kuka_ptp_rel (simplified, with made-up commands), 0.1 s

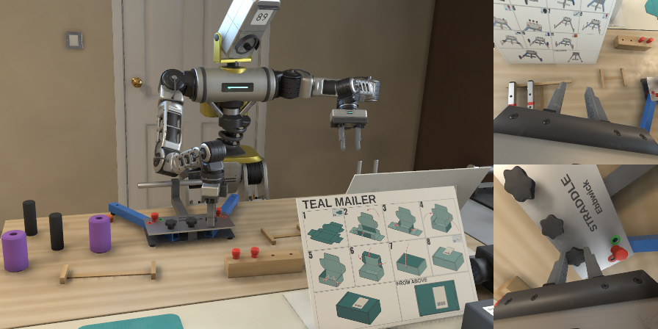R joints 36 10 -19 83 22 -115 131, 496 -185 60, 0 0 -100, -93 36 0, 30. L joints 77 77 -70 126 72 -69 36, 457 275 253, 57 -15 -81, -26 -97 -1, 36. Torso joints 419. Base. Camera 1925 -550 670, -91 30 -28, 30 95 4

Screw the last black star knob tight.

R: PTP_REL {A1 0.01, A2 -0.03, A3 0.03, A4 -0.05, A5 -0.04, A6 0.01, A7 0.10}
R: GRIP(42.6)
